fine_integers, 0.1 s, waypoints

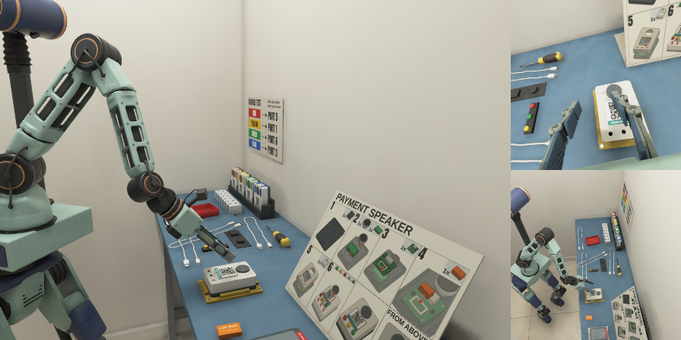R 526 176 915, 51 47 -72, 68 -73 0, 64. Base. Camera 898 -672 1348, -30 93 -22, 95 31 0
52589,17602,91457,-24954,-9879,-10053,6381,0,0,0

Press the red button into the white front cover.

48691,26652,91731,-23406,-12121,-9423,2881,-10,23,0
